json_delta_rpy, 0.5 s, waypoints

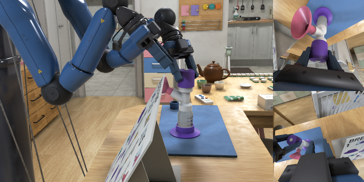R 548 -174 1099, 65 0 -76, 0 -100 0, 30. L 598 -46 1029, 36 -45 -82, 78 63 0, 54. Base. Camera 654 -1063 1255, -21 94 -26, 98 21 -3

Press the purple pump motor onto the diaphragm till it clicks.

{"right": {"position": {"x": -0.1, "y": 0.0, "z": -0.1}}, "left": {"position": {"x": -0.5, "y": 0.1, "z": -0.5}, "grip": 0.81}, "base": {"forward": 0.1, "left": -0.1, "turn_left": 0.0}}
